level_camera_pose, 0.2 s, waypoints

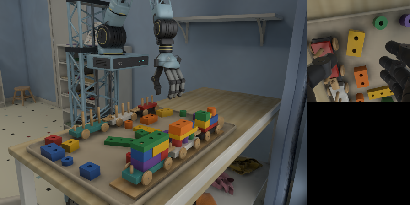R 61 233 1063, 4 100 -3, 66 -5 -75, 77, tips 0 -51 176, 30 55 178, 0 49 178, -30 55 178. Base. Camera 357, 1 26 97, 100 -2 0
R515558516504600497566495425077t500500500i500500500m500500500r500500500 B500500500

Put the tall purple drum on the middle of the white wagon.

R529564511502600497557496418077i500497500r500497500
